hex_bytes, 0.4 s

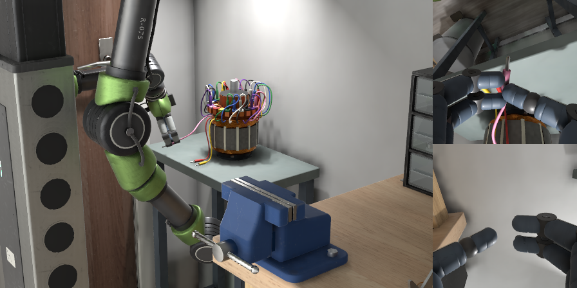R 192 673 1459, 77 0 64, -64 -1 77, 14, tips 0 -16 130, 12 15 131, -12 15 131. L -121 619 1852, 30 95 -1, -11 5 99, 0, tips 0 6 128, 12 -9 132, -12 -5 130. Base. Camera 672, 0 32 95, 100 1 0

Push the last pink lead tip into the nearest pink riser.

800800800800800800E2A80080080080080080080080080063779D67C55C49F656FFF800800800800800800800800800800800800
